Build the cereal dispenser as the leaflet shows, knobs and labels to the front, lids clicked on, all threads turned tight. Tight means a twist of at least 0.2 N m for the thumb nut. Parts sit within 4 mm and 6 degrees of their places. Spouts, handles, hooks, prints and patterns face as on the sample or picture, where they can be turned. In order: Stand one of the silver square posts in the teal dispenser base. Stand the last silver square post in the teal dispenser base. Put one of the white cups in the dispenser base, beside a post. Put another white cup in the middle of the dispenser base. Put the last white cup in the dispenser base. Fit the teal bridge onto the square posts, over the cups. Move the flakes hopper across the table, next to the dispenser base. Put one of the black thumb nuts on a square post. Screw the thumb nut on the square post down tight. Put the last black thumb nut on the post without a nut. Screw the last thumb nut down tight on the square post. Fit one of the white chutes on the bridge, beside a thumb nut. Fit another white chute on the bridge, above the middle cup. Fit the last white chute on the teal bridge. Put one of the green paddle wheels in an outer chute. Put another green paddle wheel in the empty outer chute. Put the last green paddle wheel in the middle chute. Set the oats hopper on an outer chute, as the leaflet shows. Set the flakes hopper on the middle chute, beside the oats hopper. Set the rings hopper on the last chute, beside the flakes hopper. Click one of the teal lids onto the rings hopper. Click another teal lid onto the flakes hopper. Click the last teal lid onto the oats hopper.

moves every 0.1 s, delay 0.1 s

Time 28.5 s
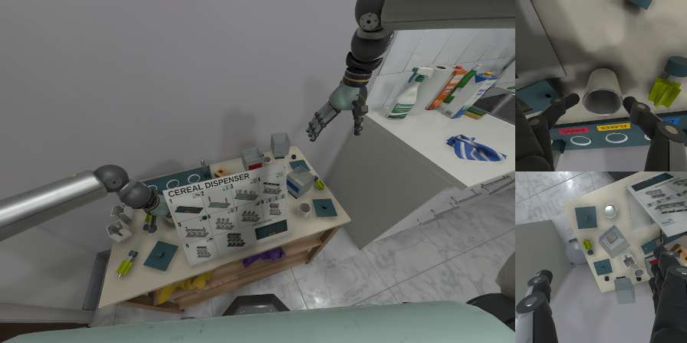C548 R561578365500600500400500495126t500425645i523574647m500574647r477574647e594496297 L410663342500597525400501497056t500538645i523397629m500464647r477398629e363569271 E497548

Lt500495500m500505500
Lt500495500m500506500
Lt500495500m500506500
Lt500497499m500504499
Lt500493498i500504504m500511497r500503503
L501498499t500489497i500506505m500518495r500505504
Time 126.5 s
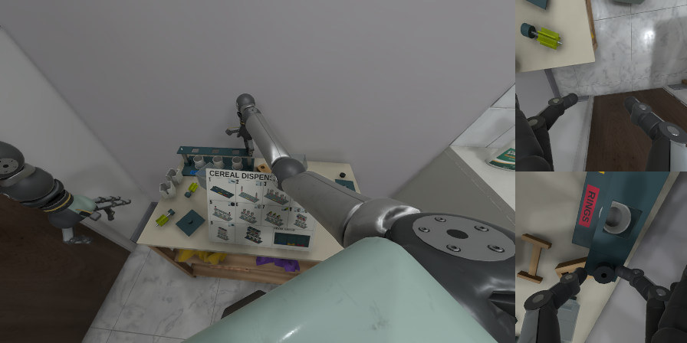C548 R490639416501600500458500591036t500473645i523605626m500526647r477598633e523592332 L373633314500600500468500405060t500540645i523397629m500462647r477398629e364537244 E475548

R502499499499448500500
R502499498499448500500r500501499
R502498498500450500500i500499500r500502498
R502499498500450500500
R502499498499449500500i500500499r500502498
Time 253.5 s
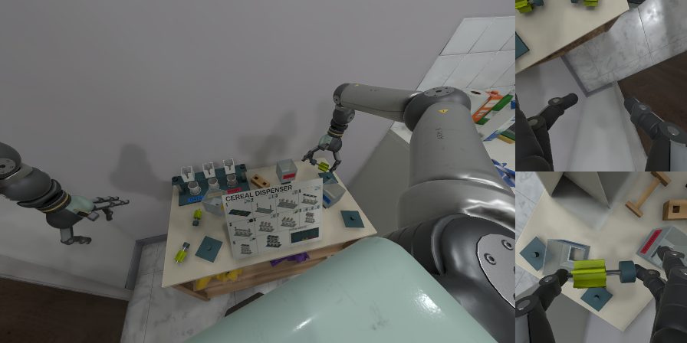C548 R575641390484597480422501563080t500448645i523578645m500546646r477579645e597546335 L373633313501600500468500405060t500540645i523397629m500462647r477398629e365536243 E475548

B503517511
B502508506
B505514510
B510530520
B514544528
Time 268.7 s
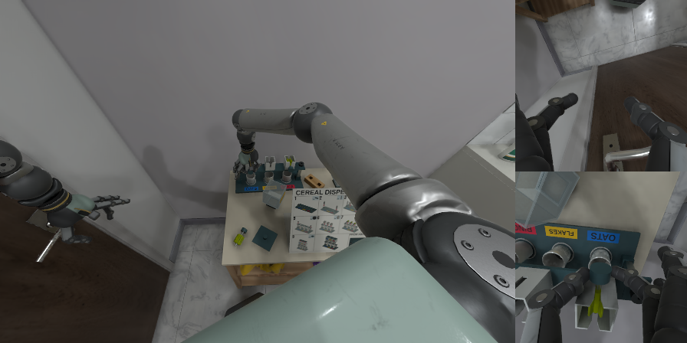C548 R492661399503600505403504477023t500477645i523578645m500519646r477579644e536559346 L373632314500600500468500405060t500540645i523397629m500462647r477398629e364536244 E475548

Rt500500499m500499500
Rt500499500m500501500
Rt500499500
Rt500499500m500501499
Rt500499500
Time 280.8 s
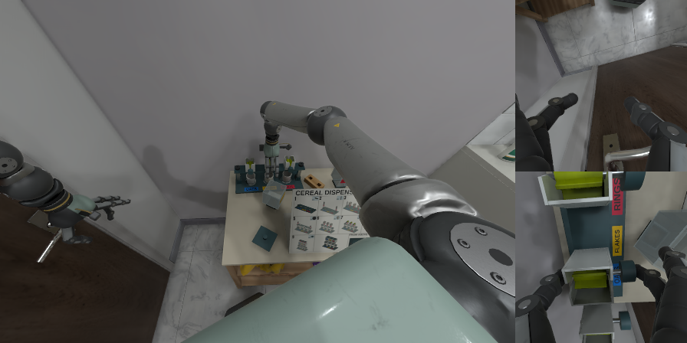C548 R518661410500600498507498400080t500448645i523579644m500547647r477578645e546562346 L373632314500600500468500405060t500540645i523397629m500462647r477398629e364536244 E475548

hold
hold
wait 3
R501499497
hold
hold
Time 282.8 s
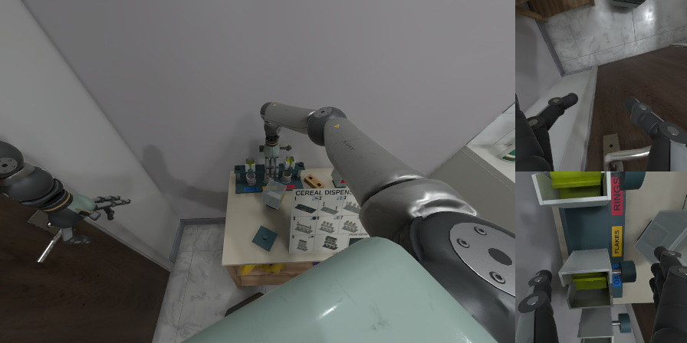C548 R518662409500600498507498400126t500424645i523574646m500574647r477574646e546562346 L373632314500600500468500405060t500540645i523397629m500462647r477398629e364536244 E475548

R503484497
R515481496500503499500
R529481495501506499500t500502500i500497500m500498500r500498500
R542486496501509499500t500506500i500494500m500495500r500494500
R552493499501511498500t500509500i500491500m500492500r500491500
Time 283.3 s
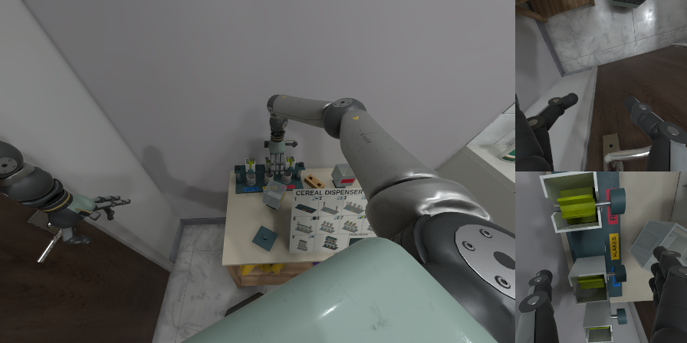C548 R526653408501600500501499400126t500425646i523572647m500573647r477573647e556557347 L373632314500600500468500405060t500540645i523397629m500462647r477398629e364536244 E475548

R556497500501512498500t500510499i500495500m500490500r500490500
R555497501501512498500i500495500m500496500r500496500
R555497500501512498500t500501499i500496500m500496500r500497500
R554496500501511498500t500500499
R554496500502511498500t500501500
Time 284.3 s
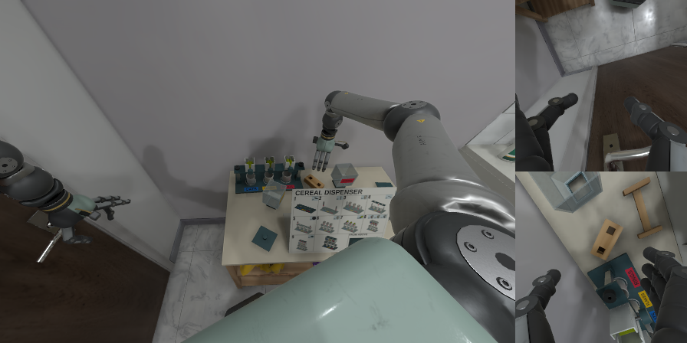C548 R585651408508600503459506409107t500437645i523561647m500561647r477561647e590555338 L373632314500600500468500405060t500540645i523397629m500462647r477398629e363536244 E475548

R552498486503512498500i500501500r500501500
R551498483503512498500
R549498479502512498500m500501500r500501500
R548499476502512498500
R547500472503513498500
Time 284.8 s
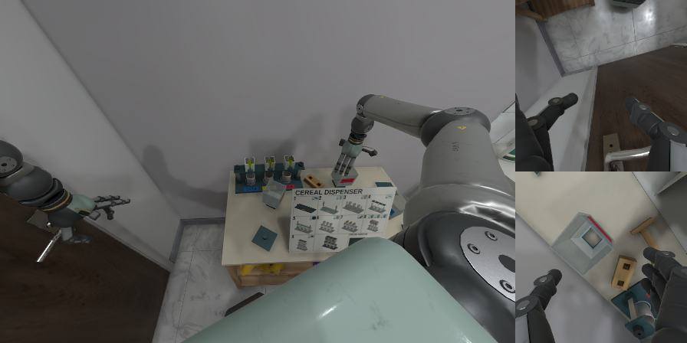C548 R613650399512599504439511421106t500437645i523561647m500561646r477562647e606553328 L373632314500600500468500405060t500540645i523397629m500462647r477398629e363536244 E475548

R545501469503512499500
R542501466503512499500
R541501463503512499500
R539502462503511499500
R538502461503511499500
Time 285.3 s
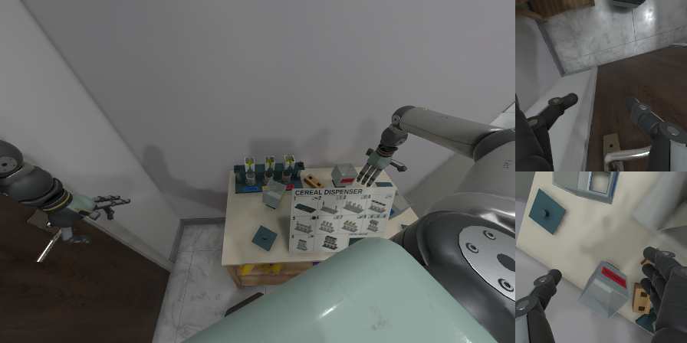C548 R637652382515599507423516438106t500437645i523561647m500562646r477562647e622554310 L373632314500600500468500405060t500540645i523397629m500462647r477398629e363536244 E475548

R539502460503511499500
R537502462503511499500
R536505464503511499500
R534508469503511499500e509503476
R525511479502508499500e504505487
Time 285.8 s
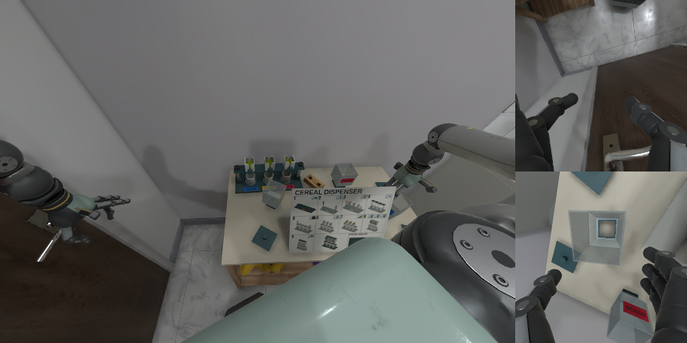C548 R657654362519598508412521456106t500437645i523561647m500562646r477562647e632553291 L373632314500600500468500405060t500540645i523397629m500462647r477398629e363536245 E475548

R514510491501505499500
R505506497
R501502498500501500500
hold
hold
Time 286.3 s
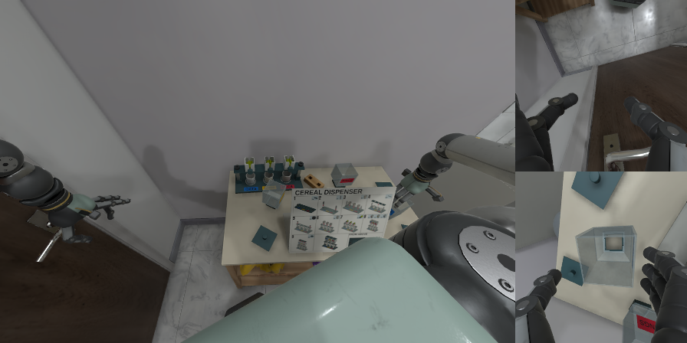C548 R663658358520598508410522463106t500437645i523561647m500562646r477562647e634554287 L373632314500600500468500405060t500540645i523397629m500462647r477398629e363536244 E475548

hold
hold
R498498500
R498498501
hold
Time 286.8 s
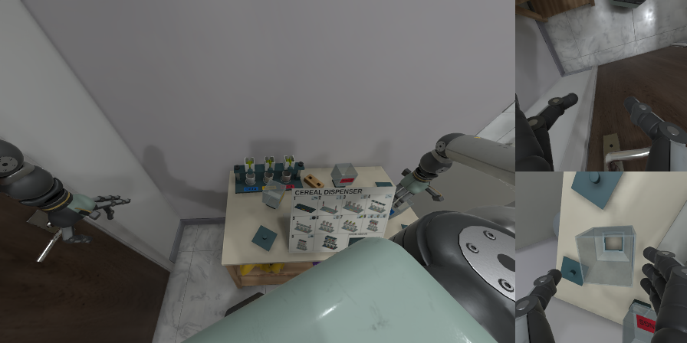C548 R662658359520598508410522463106t500437645i523561647m500562646r477562647e633554287 L373632314500600500468500405060t500540645i523397629m500462647r477398629e363536245 E475548

hold
hold
R499505498
R499512498t500502500i500498500m500498500r500498500
R499519499501500500500t500505500i500495500m500495500r500495500
R500522499m500495500r500495500
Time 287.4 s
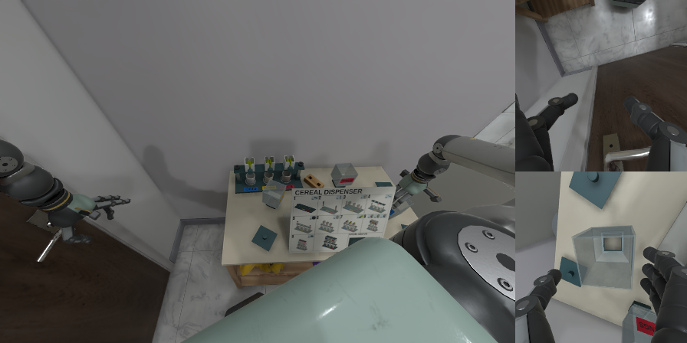C548 R662661359520598508410522463106t500438645i523561647m500562646r477561647e633555289 L373632314500600500468500405060t500540645i523397629m500462647r477398629e363536245 E475548

R500520499i500495500m500494500r500495500
R499515498i500495500m500494500r500495500
R499507498t500502500i500495500m500494500r500494500
Rt500502500i500495500m500494500r500494500
Rt500503500i500495500m500494500r500494500
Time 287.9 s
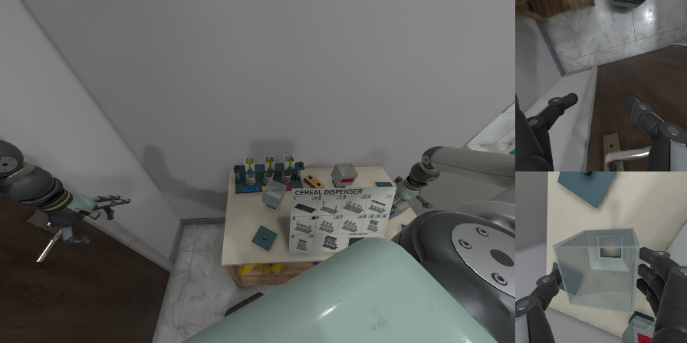C548 R662671358520598509410522463093t500442645i523553647m500553646r477553646e631555294 L373632314500600500468500405060t500540645i523397629m500462647r477398629e363536244 E475548

Rt500502500i500495500m500494500r500494500
Rt500499500i500495500m500499500r500499500
Rt500506500i500498500m500498500r500498500
R499497499t500515500i500495500m500494500r500495500
R499491499t500523500i500492500m500490500r500490500
R499484502t500523500i500489500m500489500r500489500
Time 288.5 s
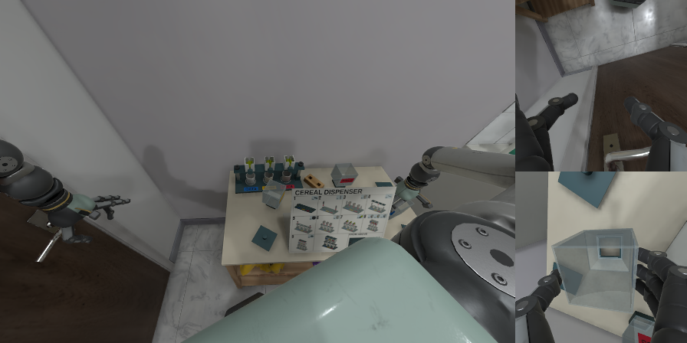C548 R662670359520598509410522463089t500443645i523550646m500550646r477550646e631555293 L373632314500600500468500405060t500540645i523397629m500462647r477398629e363536244 E475548

R499474513500499500500t500523500i500486500m500486500r500486500
R498465525500497500500
R495461533500496500500
R492462535499496500500i500487500
R487462537499495500500
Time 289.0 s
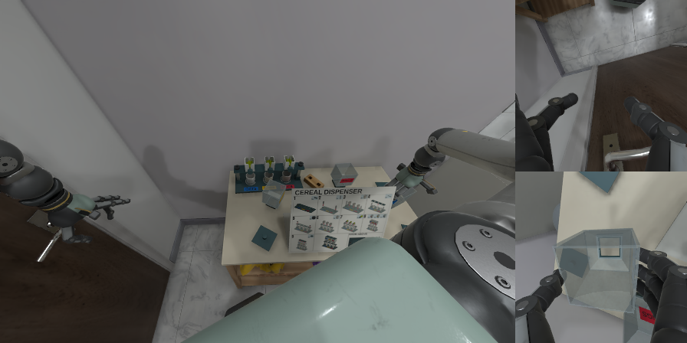C548 R661656368519598510411522460086t500445645i523549646m500549646r477549646e630554296 L373632314500600500468500405060t500540645i523397629m500462647r477398629e363536245 E475548

R482464536499494500500
R476467535500493500500
R470470533500492500500
R463475530500491500500
R457481525499490500500e483492522
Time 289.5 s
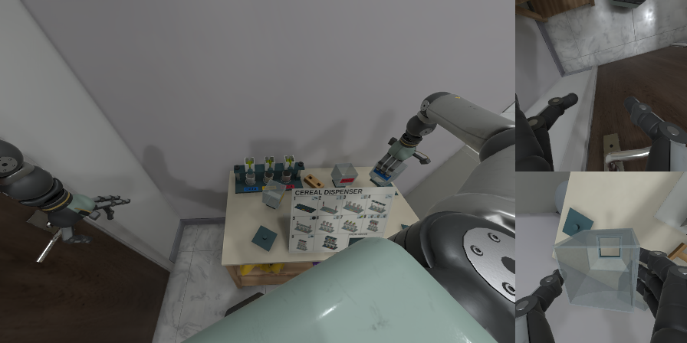C548 R651638388517598511416520449086t500445645i523549646m500549646r477549646e622552310 L373632314500600500468500405060t500540645i523397629m500462647r477398629e363536244 E475548

R452484520499489500500e485492517
R450486516500490501500e488493513
R449487512500490501500
R448487509500490501500
R448488507500490500500
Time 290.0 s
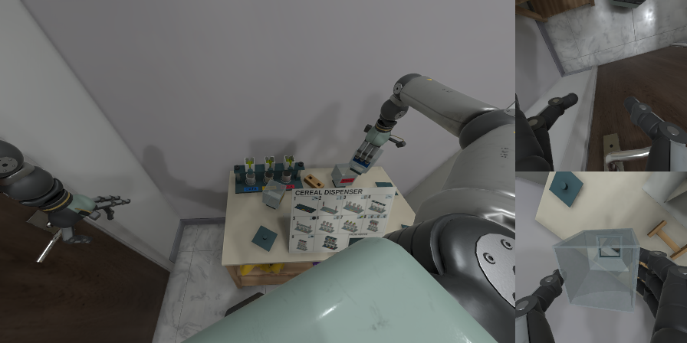C548 R626630400514598513428519434086t500445645i523549646m500549646r477549646e616548318 L373632314500600500468500405060t500540645i523397629m500462647r477398629e363536244 E475548

R448489506500490500500
R447490506499490501500
R446490505500490501500e482491516
R445490504500490501500e481485515
R446490503500490501500e479481515
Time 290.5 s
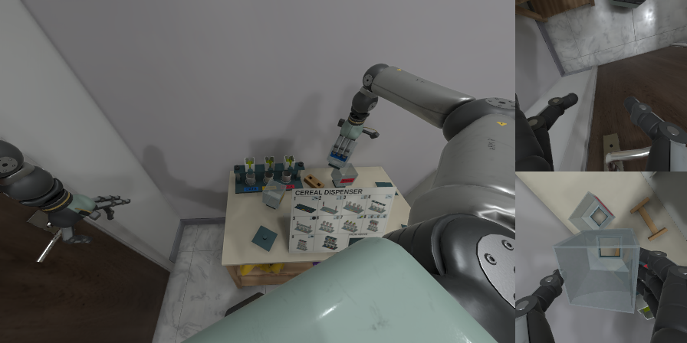C548 R597625404511598515441519421086t500445645i523549646m500549646r477549646e610546324 L373632314500600500468500405060t500540645i523397629m500462647r477398629e363536244 E475548

R446490502500490500500e476478515
R447490501500490500500e474482516
R447490502500490501500e473487516
R448491502500490501500
R447491502501490500500
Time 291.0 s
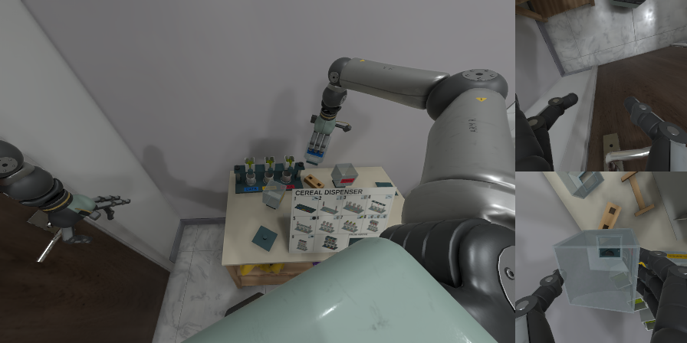C548 R565620407507598517459518411086t500445645i523549646m500549646r477549646e596536334 L373632314500600500468500405060t500540645i523397629m500462647r477398629e364536244 E475548

R447491501501490500500
R447491501501491501500e466489513
R447491501501490501500e462484512
R448490501501490500500
R448491501501490500500
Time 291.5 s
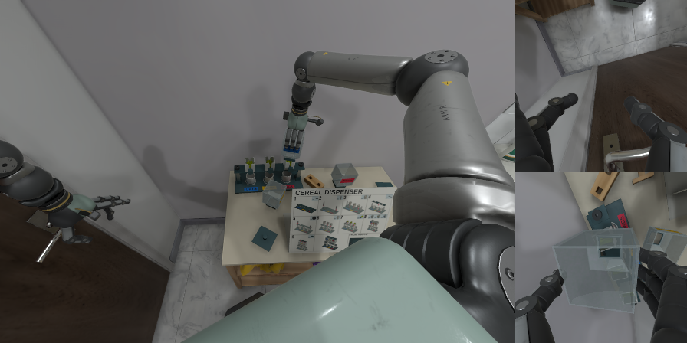C548 R539616409504598519475520405086t500445645i523549646m500549646r477549646e582530339 L373632314500600500468500405060t500540645i523397629m500462647r477398629e364536244 E475548

R447493501501490500500
R446494501501490500500
R447497501501490500500
R449502500501491500500
R452510499501491500500
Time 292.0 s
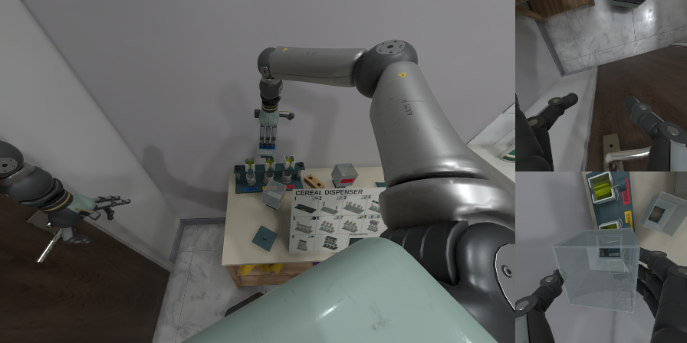C548 R510613411501598521493521402086t500445645i523549646m500549646r477549646e561529344 L373632314500600500468500405060t500540645i523397629m500462647r477398629e364536244 E475548

R459516498501492500500
R473518497501494500500
R488514497
R497508498501499501500
hold
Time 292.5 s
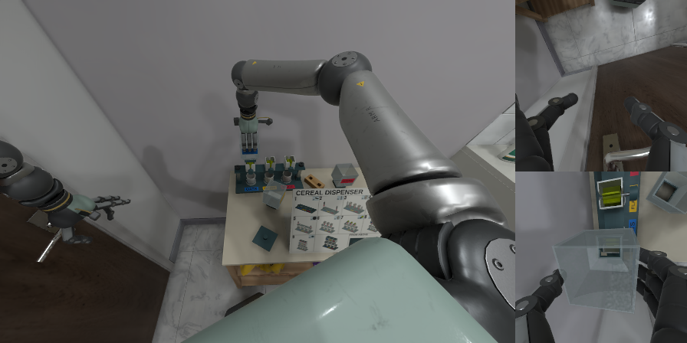C548 R492621410499598522505522403086t500445645i523549647m500549646r477549646e546534345 L373632314500600500468500405060t500540645i523397629m500462647r477398629e364536244 E475548

hold
hold
hold
hold
R502499499
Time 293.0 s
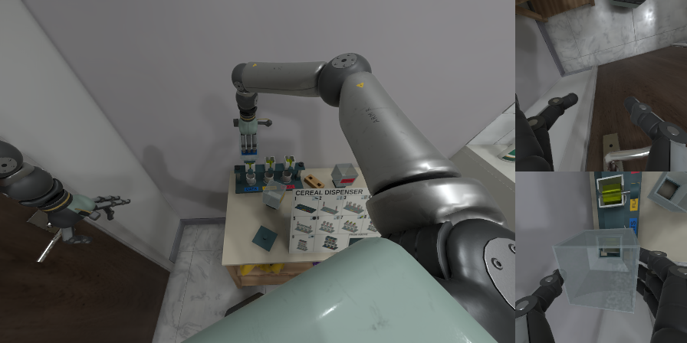C548 R491622410498597522505522403086t500445645i523549646m500549646r477549646e546534346 L373632314500600500468500405060t500540645i523397629m500462647r477398629e364536244 E475548

R503499498
R503499498
hold
hold
hold
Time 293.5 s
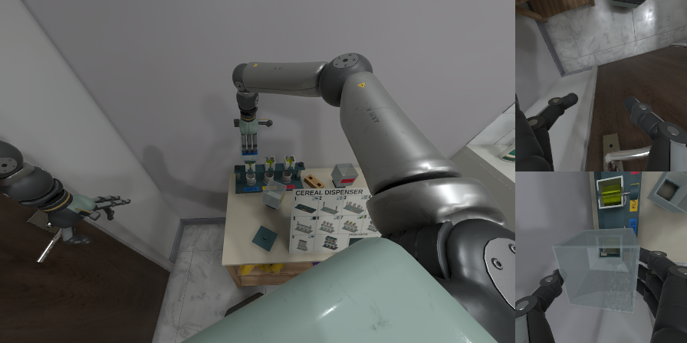C548 R492622410498597522505522403086t500445645i523549646m500549646r477549646e547534346 L373632314500600500468500405060t500540645i523397629m500462647r477398629e364536244 E475548

R501504499499500500500
R502509499498500500500
R502512499
R501510499
R501506499
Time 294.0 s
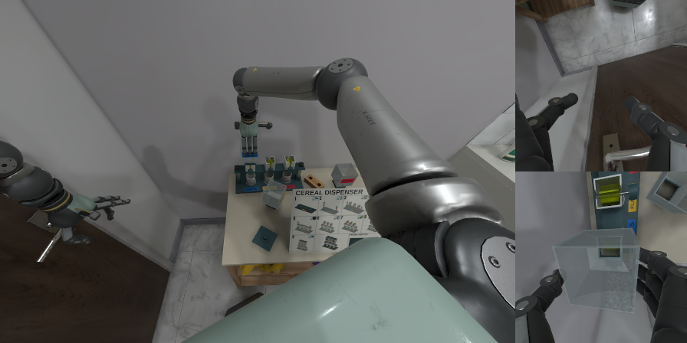C548 R492626410498598521505521402086t500445645i523549647m500549646r477549646e546536346 L373632314500600500468500405060t500540645i523397629m500462647r477398629e364536244 E475548

hold
R501499498
hold
Rt500518500i500490500m500490500r500490500
Rt500506500i500497500m500497500r500497500
Rt500499500i500501500m500501500r500501500
hold
Rt500499500i500501500m500501500r500501500
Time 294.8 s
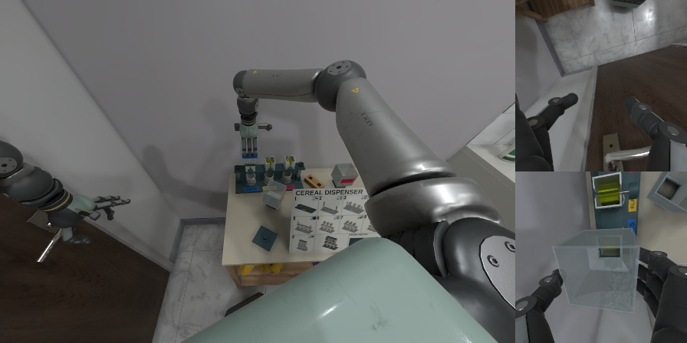C548 R492628410498598521505521402090t500443644i523551646m500551646r477551646e546537346 L373632314500600500468500405060t500540645i523397629m500462647r477398629e364536244 E475548

Ri500501500m500501500r500501500
Rt500498500i500503500m500503500r500503500
Rt500494500i500507500m500507500r500507500
Rm500507500r500507500
Rt500498500
Rt500501500m500502500r500502500
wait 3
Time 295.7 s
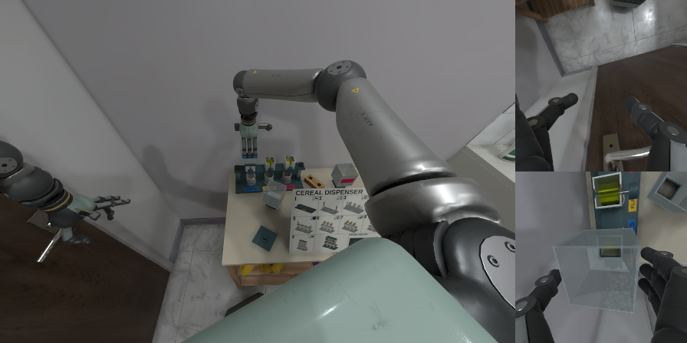C548 R492628410498598521505521402101t500440645i523558646m500558646r477558646e546537346 L373632314500600500468500405060t500540645i523397629m500462647r477398629e364536244 E475548

R501498499
R501493499
R502486499e496491498
R502476497
R505471494500498500500t500499500i500501500m500501500r500501500
R516480482498493499500t500498500i500502500m500502500r500502500
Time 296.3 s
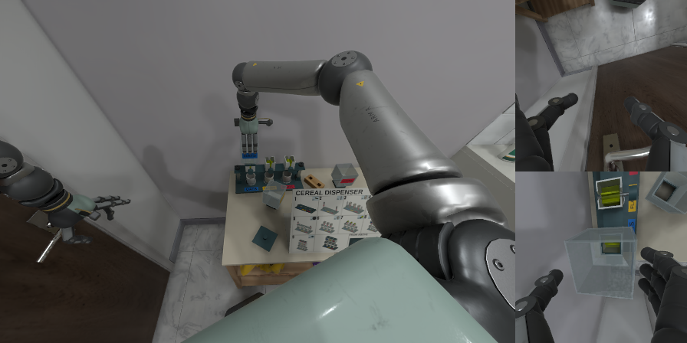C548 R492620410498598521505521402101t500440645i523558646m500559646r477559646e546533345 L373632314500600500468500405060t500540645i523397629m500462647r477398629e364536244 E475548

R528493469497488497500
R534499463497485497500
R535501462497484497500i500501500
R535505462496482497500
R533510464496481497500e532500493
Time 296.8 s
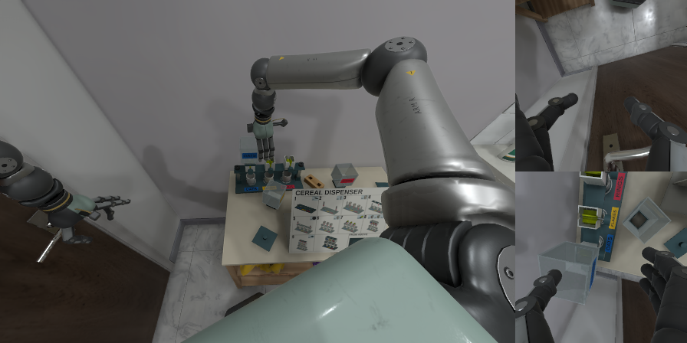C548 R507617393498599516530516406104t500438645i523560647m500560647r477560647e566527343 L373632314500600500468500405060t500540645i523397629m500462647r477398629e364536244 E475548

R529520467495479496500
R524530472495478497500
R519540478495478497500
R515545484496479498500
R510547489496480499500
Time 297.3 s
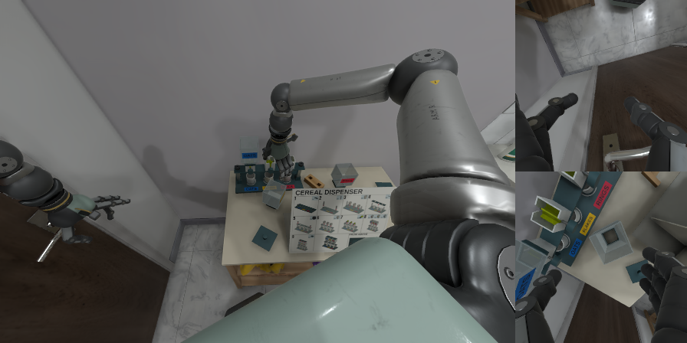C548 R520633378500600507565506425105t500438645i523560647m500560647r477560647e580531340 L373632314500600500468500405060t500540645i523397629m500462647r477398629e364536244 E475548

R508548492496481499500e493528507
R504546495497483499500e491527507
R503542496497485499500
R501529498498490500500
R501518498499494500500
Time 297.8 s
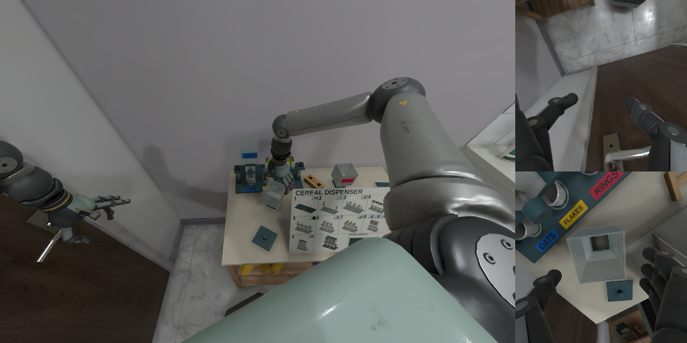C548 R523657375500600500586500449105t500438645i523560647m500560647r477560647e578544343 L373632314500600500468500405060t500540645i523397629m500462647r477398629e364536244 E475548

R501508499500497500500
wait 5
R500499499
hold
hold
R499503499
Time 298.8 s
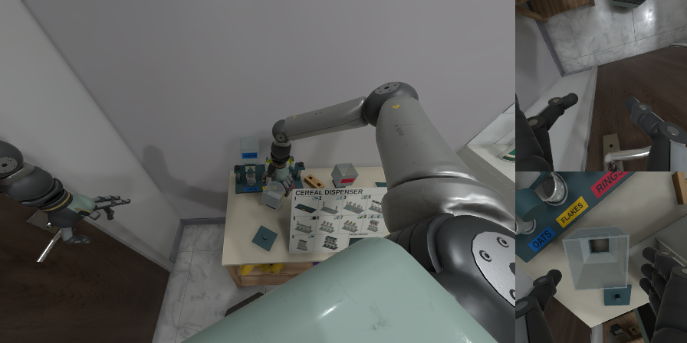C548 R523661375500600500588500452105t500438645i523560647m500560647r477560647e576547344 L373632314500600500468500405060t500540645i523397629m500462647r477398629e364536244 E475548

R498508500t500503500i500498500m500498500r500498500
R498513500t500506500i500495500m500495500r500495500
R499516500m500495500r500495500
R500514499i500495500m500495500r500495500e496515501
R501510498i500495500m500495500r500495500e500516500
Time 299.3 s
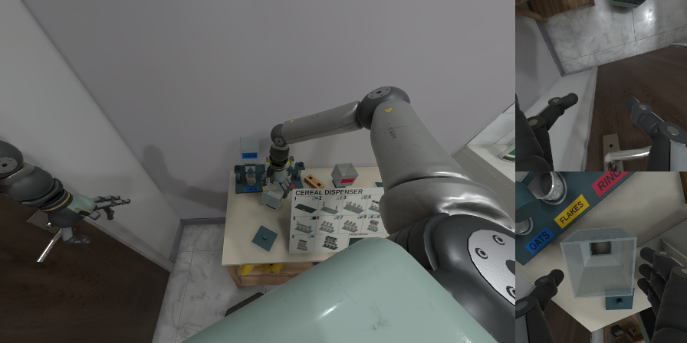C548 R522666376500600500588500452097t500442644i523556647m500556646r477556646e574550344 L373632314500600500468500405060t500540645i523397629m500462647r477398629e364536244 E475548

R501505499t500502500i500495500m500495500r500495500e499510500
Rt500503500i500495500m500495500r500495500e498504500
Rt500504500i500495500m500495500r500495500
Rt500504500i500495500m500494500r500495500
Rt500500501i500495500m500494500r500495500
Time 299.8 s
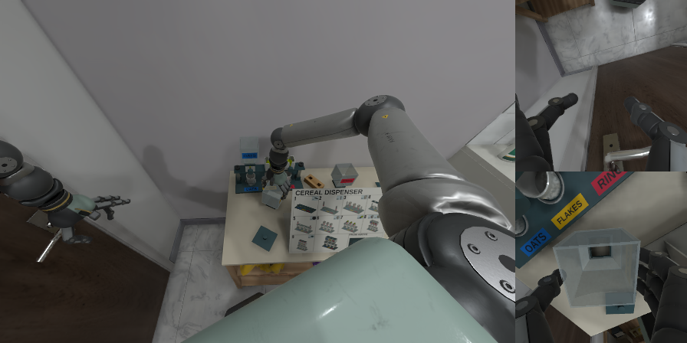C548 R522669375500600500588500452087t500445644i523549646m500549646r477549646e574554344 L373632314500600500468500405060t500540645i523397629m500462647r477398629e364536244 E475548

R501499499t500504501i500498500m500498500r500498500
R501498499t500513501i500495500m500496500r500495500
R501492499t500522500i500492500m500493500r500492500
R500483499500501500500t500524499i500490500m500490500r500490500
R500467500500504500500t500524499i500487500m500487500r500487500
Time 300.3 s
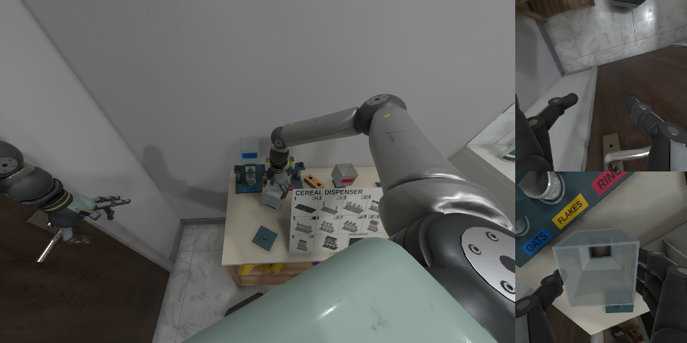C548 R522667375500600500588500452084t500446645i523548646m500548646r477548646e575553344 L373632314500600500468500405060t500540645i523397629m500462647r477398629e364536244 E475548

R501454500500507500500
R500446502500509500500e506474497
R500445505500511500500e503473497
R500445509500513500500
R500447514500516500500
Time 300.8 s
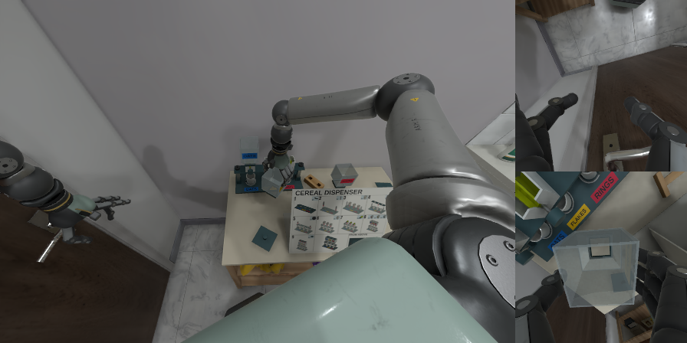C548 R522642377500600500579500439083t500446645i523547647m500547647r477547647e580542342 L373632314500600500468500405060t500540645i523397629m500462647r477398629e364536244 E475548

R500454524499521500500e487478500
R500462535499525500500e475478503
R498472544500529499500e466487506
R495480549500532499500e454492508
R491488549500532500500e445498508
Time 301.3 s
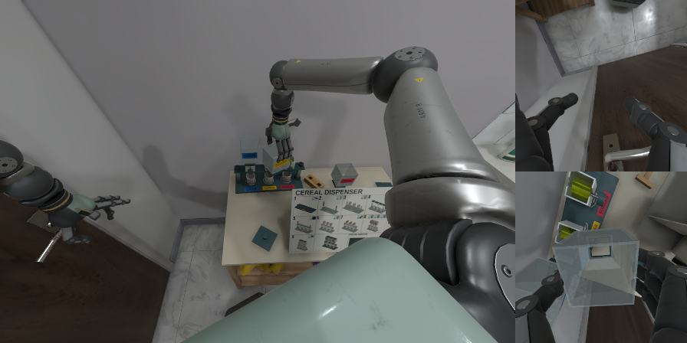C548 R521621395500600499544499410083t500446645i523547647m500547647r477547647e573531342 L373632314500600500468500405060t500540645i523397629m500462647r477398629e364536244 E475548

R488491545501529500500e439503506
R492500530501519499500
R496506516502510500500
R501508504501504500500
hold
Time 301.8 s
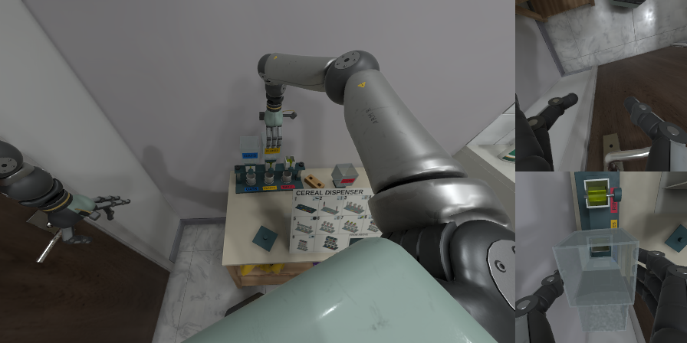C548 R517621412500600499507499400083t500446645i523547647m500547647r477547647e549533345 L373632313500600500468500405060t500540645i523397629m500462647r477398629e364536243 E475548

R502500498501500500500
R501499498
hold
hold
hold
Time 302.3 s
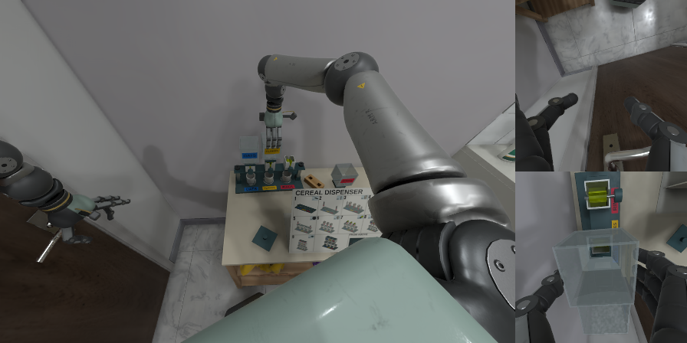C548 R517621413500600500507500400083t500446645i523547647m500547647r477547647e549534346 L373632314500600500468500405060t500540645i523397629m500462647r477398629e364536244 E475548

hold
R502499497
hold
hold
hold
R501505497500500501500
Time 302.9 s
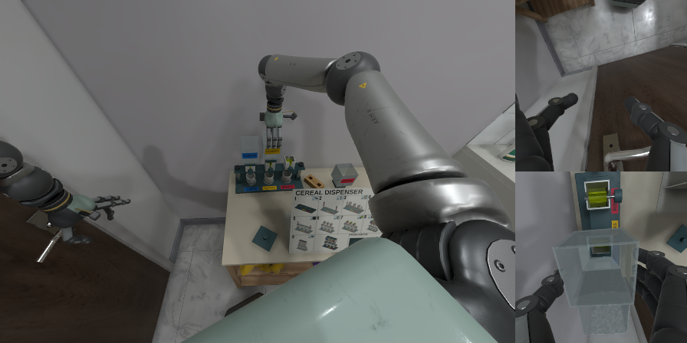C548 R517621412500600500507500400083t500446645i523547647m500547647r477547647e550533345 L373632314500600500468500405060t500540645i523397629m500462647r477398629e364536244 E475548

R502510496
R503512496501500501500
R502510497
R501506498
R500501498
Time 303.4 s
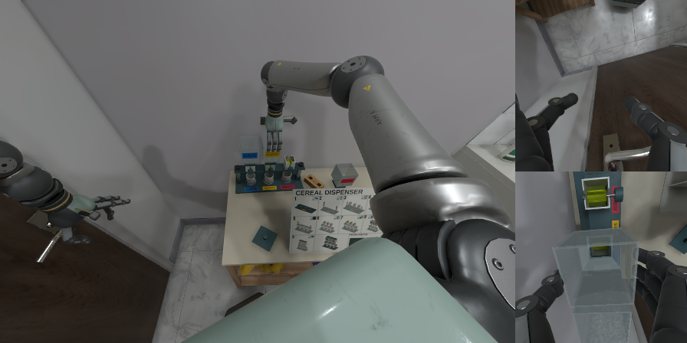C548 R518626412498600501507501400083t500446645i523547647m500547647r477547647e553535346 L373632314500600500468500405060t500540645i523397629m500462647r477398629e364536244 E475548

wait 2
R501501499t500518500i500491500m500491500r500491500
Rt500506500i500497500m500497500r500497500
Rt500499500i500501500m500501500r500501500
hold
Ri500501500m500501500r500501500
